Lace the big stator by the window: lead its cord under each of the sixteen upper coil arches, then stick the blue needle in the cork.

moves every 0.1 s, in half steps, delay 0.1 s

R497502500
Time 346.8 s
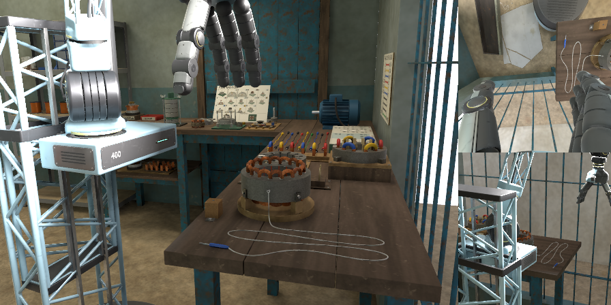C513 R496504397500600500542500591152t500408676i530590678m500590678r470590678e422397481

B496500500
B486500501
B472500501
B459500500
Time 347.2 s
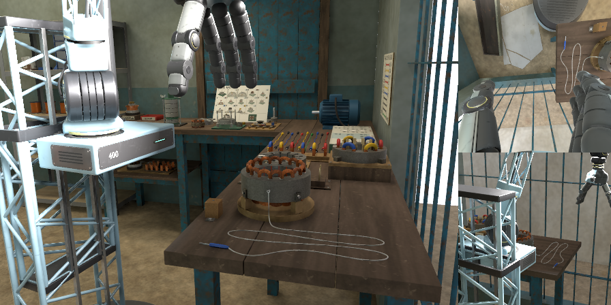C513 R493505399499600500542500591152t500408676i530590678m500590678r470590678e419397481

B448500499
B441500499
B436500499
B438500499
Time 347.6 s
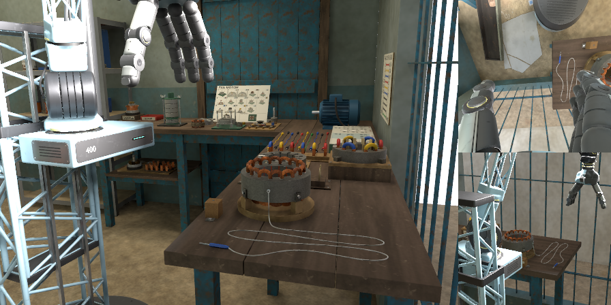C513 R473502413500600499542501591152t500408676i530590678m500590678r470590678e402398488

B443500499
B450500500
B461500501
B475500500
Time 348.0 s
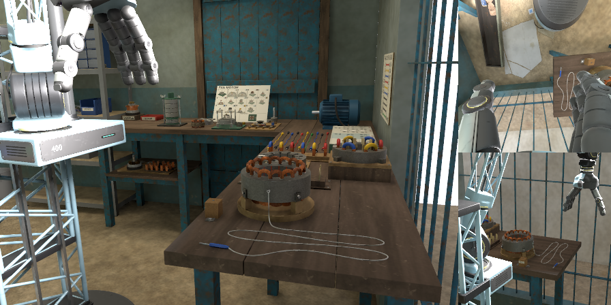C513 R447503417501600500543499591152t500408676i530590678m500590678r470590678e380399497

B489500500
hold
hold
hold
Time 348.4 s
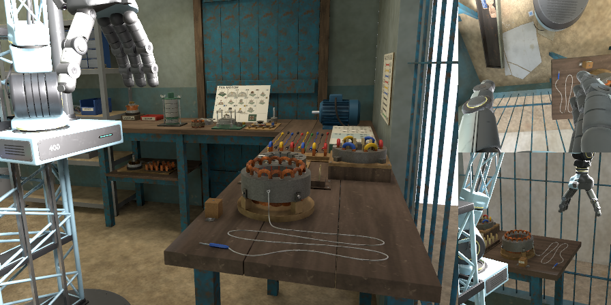C513 R448504421500600500542500591152t500408676i530590678m500590678r470590678e375399499

hold
hold
hold
hold
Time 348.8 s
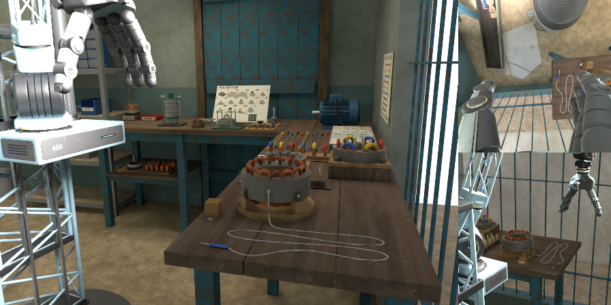C513 R446504420500600500542500591152t500408676i530590678m500590678r470590678e374399499

hold
hold
R504504499
Ri500505498r500505498
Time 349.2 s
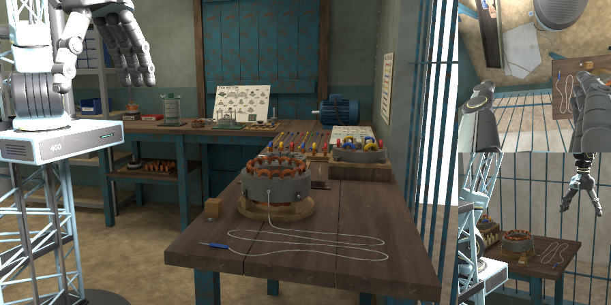C513 R446504420500600500542500591152t500408676i530590678m500590678r470590678e374399499

Ri500516492r500516492
Ri500517491r500517491
Ri500527483r500527483
Ri500521485r500521485
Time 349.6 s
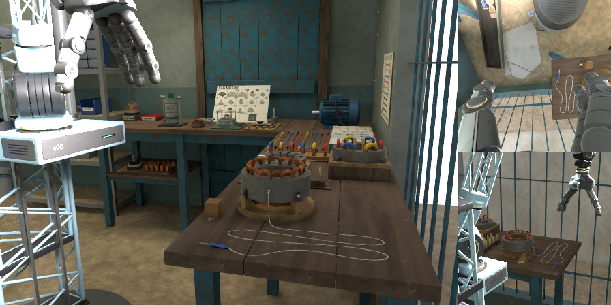C513 R447504421500600500542500591152t500408676i530605671m500590678r470605671e374398499

Ri500516488r500516488
hold
hold
R504506499t500502500m500499500
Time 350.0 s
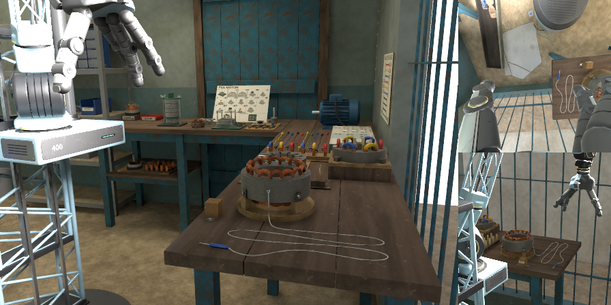C513 R446504420500600500542500591152t500407676i530624658m500590678r470624658e374399499

R507512502t500505500m500495500
R520520509t500508500m500492500
R532528516t500510500m500490500
R541536522t500511500m500490500
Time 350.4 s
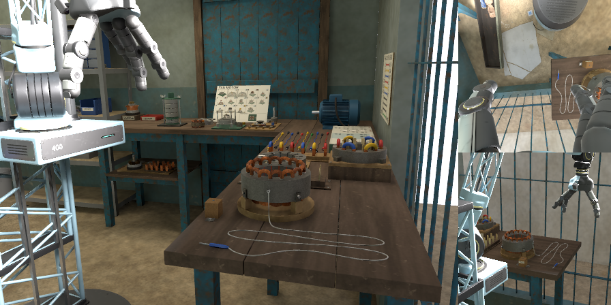C513 R449507422500600500542500591147t500414676i530624657m500584679r470624657e375399499

R546542525500498500500t500509500m500490500
R548544526t500507499m500489499
R546546525t500506499m500490499
R546546525t500506499m500490499
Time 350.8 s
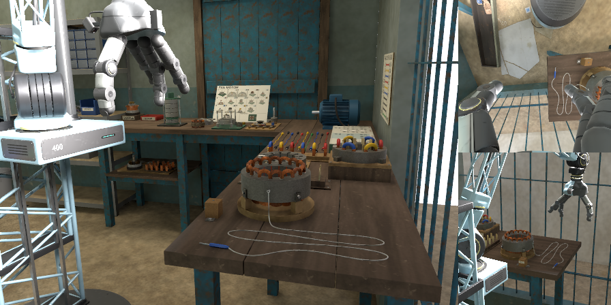C513 R459515428499600500541500591123t500424676i530624657m500570678r470624657e379400496

R545546523499498499500t500507500m500490500
R545548523t500508500m500489500
R542550523501498499500t500509500m500488500
R541552522501498499500t500509500m500488500
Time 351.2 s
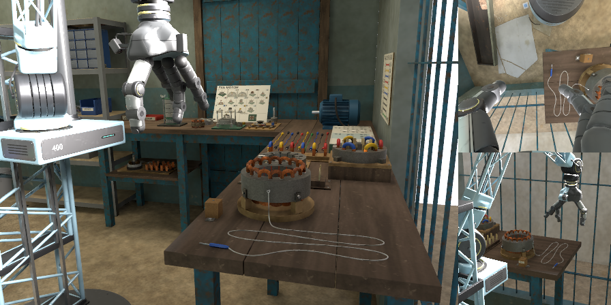C513 R469525434500600500541501591103t500431676i530624657m500558678r470624657e385403492

R539552520t500509500m500488497
R538554522t500509500m500488492
R538556522500498500500t500509500m500488487
R535558519t500509500m500489485
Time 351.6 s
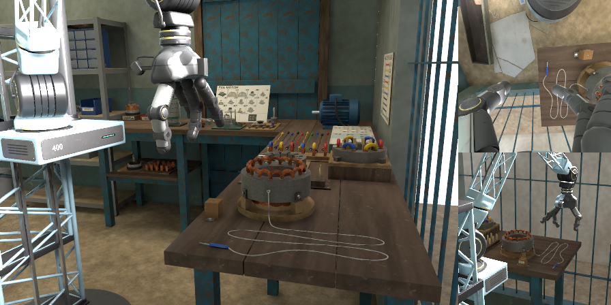C513 R478537439499600500540500592075t500442676i530624657m500540670r470624657e393408487

R534558517t500509500m500490490
R531560517t500510496m500490495
R529562516499498499500t500511490m500490498
R528562515t500512485m500493499
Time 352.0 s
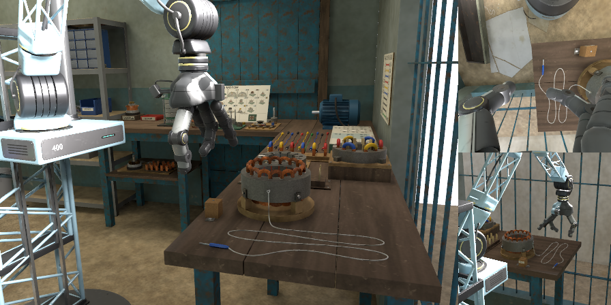C513 R484548443499600500539500592054t500452674i530624657m500530661r470624657e399411484

R527564513501498499500t500511485m500495500
R524564510t500510490m500495500
R520566509t500508495
R518568510499498499500t500506499
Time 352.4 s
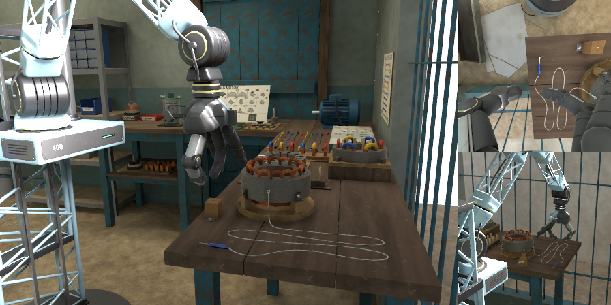C513 R490561446500600500538500592033t500466658i530624657m500523660r470624657e407417480

R517568509t500506500
R513570504t500505501
R510570504t500506500
R507570504500498500500t500505500
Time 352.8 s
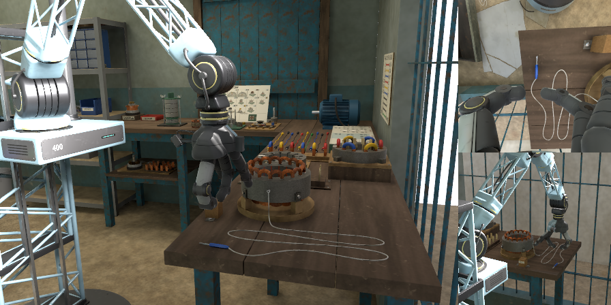C513 R493577448500600500537500593024t500473658i530624657m500521660r470624657e417426475

R504568501t500500499m500499500
R503564500t500502499i500498502m500495498r500498502
R501554499t500502500i500501500m500500501r500501500
R500538497t500502500i500500501m500498499r500500501
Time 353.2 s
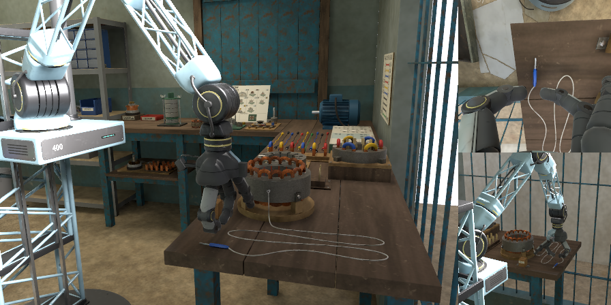C513 R494589449499600500537500593020t500475657i530624658m500518659r470624658e422432472

R499526499t500502501i500501499m500502501r500501499
hold
hold
R500502497
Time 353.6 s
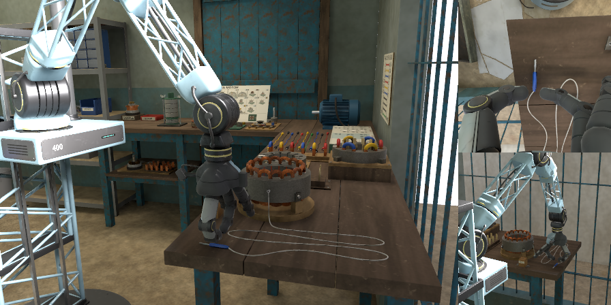C513 R494593449500600500537500593019t500477658i530624657m500519660r470624657e425435470

Rm500501500
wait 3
R499504496
hold
hold
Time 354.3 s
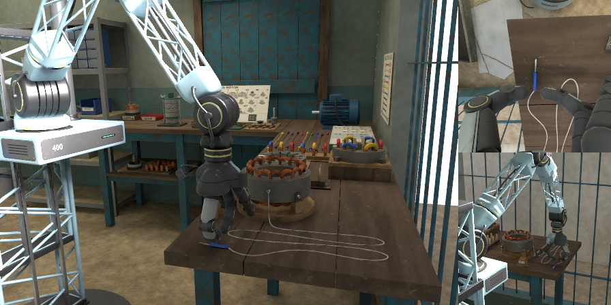C513 R494594448500600500537500593020t500477658i530625657m500520660r470625657e425435470

hold
R499504499500498500500
R501508499
R503512497
R504514499501498499500
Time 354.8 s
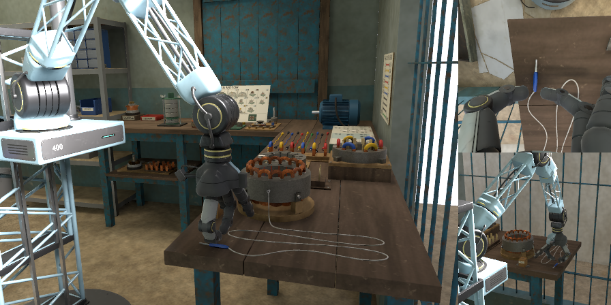C513 R494594449500600500536500593020t500477658i530625657m500520660r470625657e426436470

R503514497
R503512497
R503512497
R503514497500498500500
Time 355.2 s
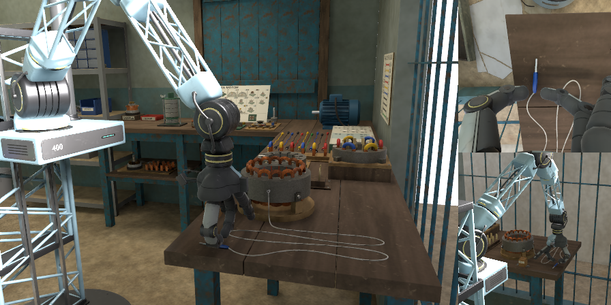C513 R495597448500600500535500594020t500477658i530625657m500520660r470625657e426437469

R500514497
R500514497
R500514500
R500514500
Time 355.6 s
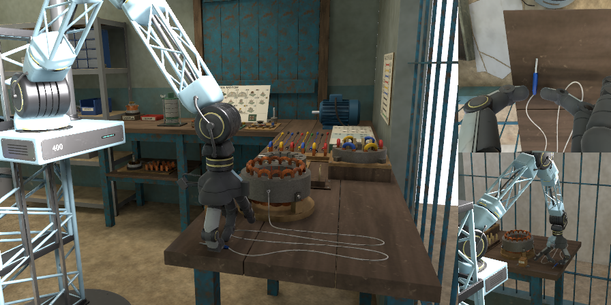C513 R495599448500600500534500594020t500477658i530625657m500520660r470625657e428439468

R500514497
R500514497
R500514497
R499502499
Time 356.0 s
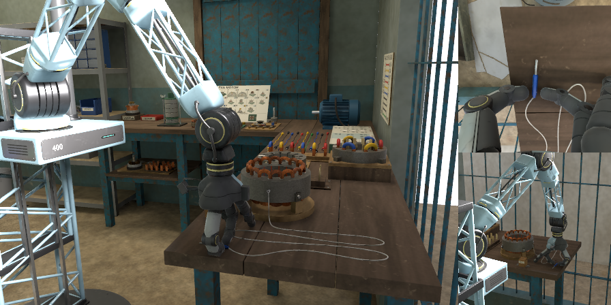C513 R495601448500600500534500594019t500478658i530625657m500520660r470625657e428440468

hold
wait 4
Rt500501500m500499500
Rt500505500m500495500
hold
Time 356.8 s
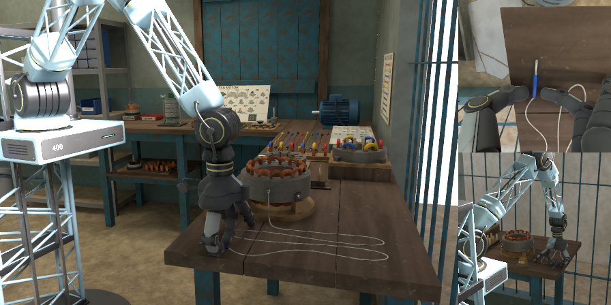C513 R495601448500600500534500594020t500478658i530625657m500521660r470625657e428440468

Rm500495500
Rt500504500m500495500
Rm500495500
Rt500503500m500495500
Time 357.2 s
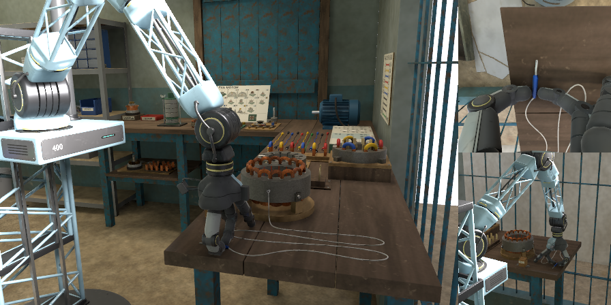C513 R495601448500600500534500594009t500482658i530625657m500515660r470625657e428440468

Rt500504500m500495500
Rt500504500m500495500
Rt500504500m500499500
Rt500500499i500499501m500498499r500499501
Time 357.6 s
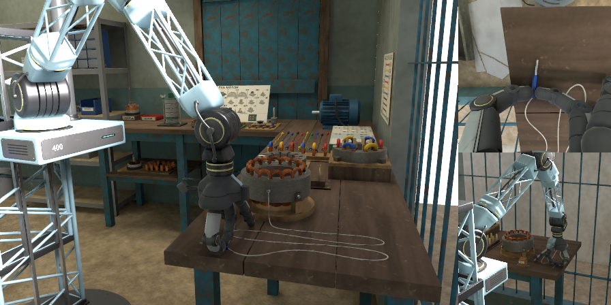C513 R495601448500600500534500594001t500486658i530625657m500510661r470625657e428440468

Rt500501498i500493506m500495497r500493506
hold
Rt500503498i500493506m500494497r500493506
R500504497i500492506r500492506
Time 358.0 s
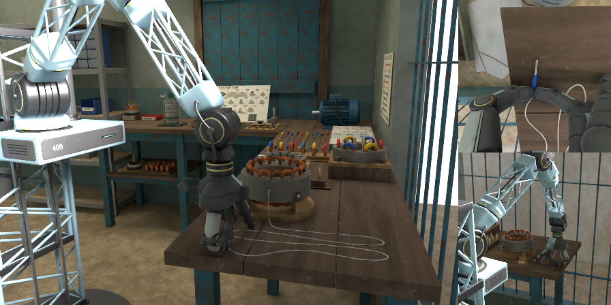C513 R495601448500600500534500594001t500485658i530620661m500509660r470620661e428440468

R500500497i500492506m500496498r500492506
R500496497i500492506r500492506
R499490496i500492506r500492506
R500484497i500492505r500492505
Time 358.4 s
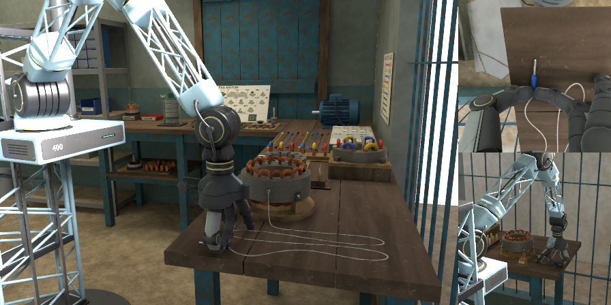C513 R495600449501600501534499594000t500486658i530615665m500509660r470614665e428439467

R499488499
Ri500495503r500496502
Ri500495503r500495503
Ri500494503r500495503
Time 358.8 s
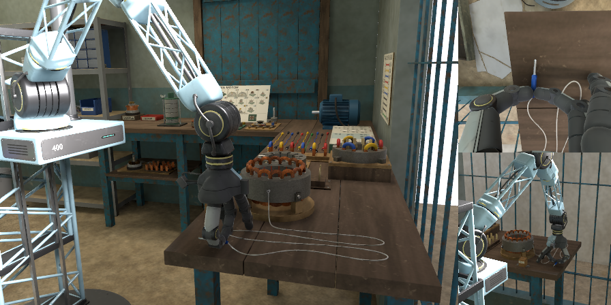C513 R495598448500600500534500594000t500486658i530607670m500509660r470606671e427438468

R501500499500502500500
R501494499500506500500
R501484499499512501500
R503464500499526501500
